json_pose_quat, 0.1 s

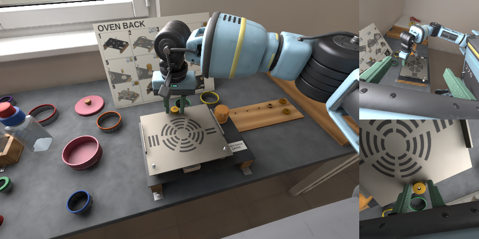R 568 -99 906, 0 1 -100, 23 97 1, 35. L 499 209 1220, 0 -95 -33, -100 0 0, 110. Base. Head -14 49. Camera 198 -19 1285, 64 -16 -75, -25 -97 0
{"right": {"position": [0.568, -0.099, 0.906], "rotation": [0.002, -0.116, -0.993, -0.003], "gripper": 0.035}, "left": {"position": [0.499, 0.209, 1.220], "rotation": [0.410, 0.575, -0.576, 0.411], "gripper": 0.110}, "base": [0.000, 0.000, 0.000], "head": [-0.251, 0.850]}

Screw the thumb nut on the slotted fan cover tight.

{"right": {"rotation": [-0.001, 0.115, -0.993, -0.002]}}
